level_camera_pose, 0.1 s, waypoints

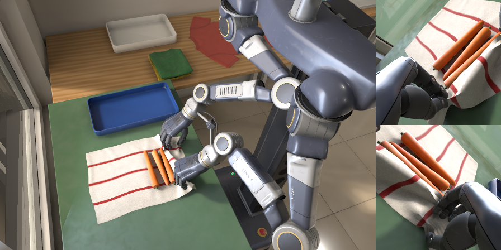R -2 935 667, -3 100 -1, -90 -3 -44, 32, tips 15 24 124, 21 70 126, 4 70 126, -13 71 121, -28 73 109. L 33 899 498, -2 100 -1, 99 3 12, 0, tips 15 -40 125, 21 -51 126, 5 -49 126, -13 -47 121, -27 -49 109. Base. Camera 1791, 4 78 63, 100 -5 0
R499734417497600499410497456032t500500500i500500500m500500500r500500500l500500500 L508725374498600499599503512000t500500500i500500500m500500500r500500500l500500500 B500500500

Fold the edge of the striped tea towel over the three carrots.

R499735417497600499411497455032t500499500i500500499r500499501 L508725374498600500599502512000t507454470i496529484m499514492l499499500
